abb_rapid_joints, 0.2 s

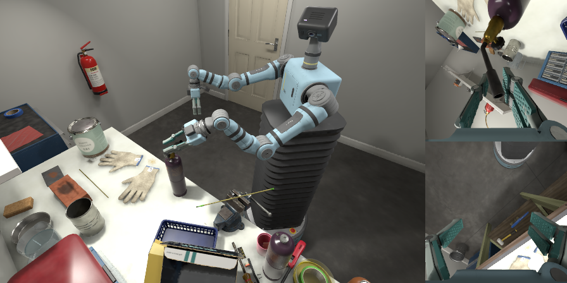R joints 69 0 46 0 -115 0, 552 -212 1125, 0 0 -100, 0 100 0, 120. L joints 52 11 88 11 -76 31, 665 277 1262, 90 0 -45, -23 85 -47, 26. Torso joints 489. Camera 524 920 1808, -4 -76 -64, -100 8 -4
T_ROB_R: MoveAbsJ [69.3,0.0,45.9,0.0,-115.2,0.0], vmax, fine, tool0;
T_ROB_R: g_MoveTo 119.9;
T_ROB_L: MoveAbsJ [51.7,11.3,87.9,11.3,-76.0,30.9], vmax, fine, tool0;
T_ROB_L: g_MoveTo 26.4;
Set_torso [488.8];

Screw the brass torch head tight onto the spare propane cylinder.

T_ROB_L: MoveAbsJ [49.9,11.5,90.5,10.6,-71.7,16.4], vmax, fine, tool0;
T_ROB_L: g_MoveTo 20.6;
